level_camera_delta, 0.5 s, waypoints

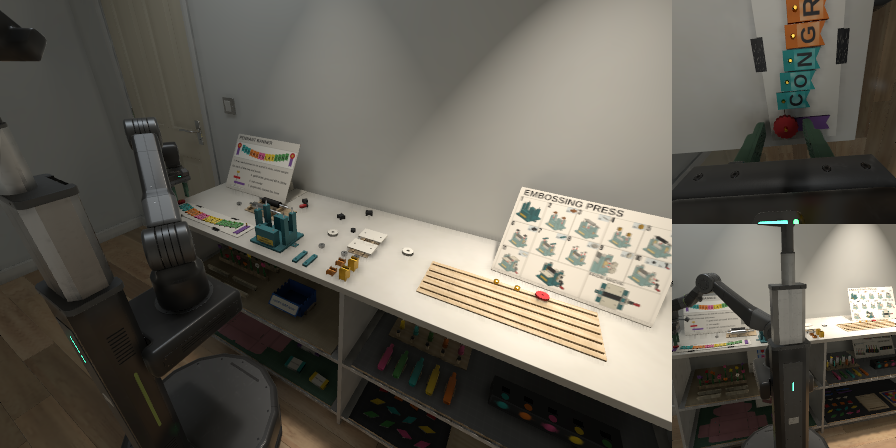R -742 611 1354, 0 100 1, -52 0 -85, 49. Base. Camera 654, 1 49 87, 100 -1 0

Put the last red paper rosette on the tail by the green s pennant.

R665433430500500500503 B500500500
